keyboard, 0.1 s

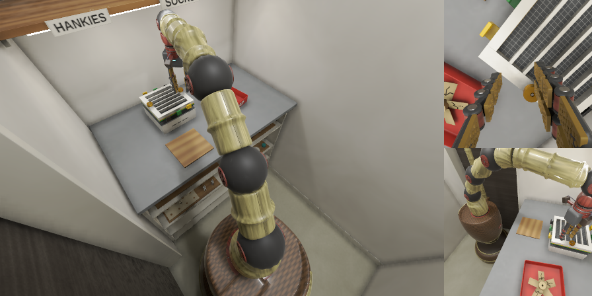R -197 545 772, 0 100 0, -99 0 10, 44. Base. Camera 1513, 0 80 60, 100 0 0

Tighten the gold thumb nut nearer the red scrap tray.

> d9 r3 s20
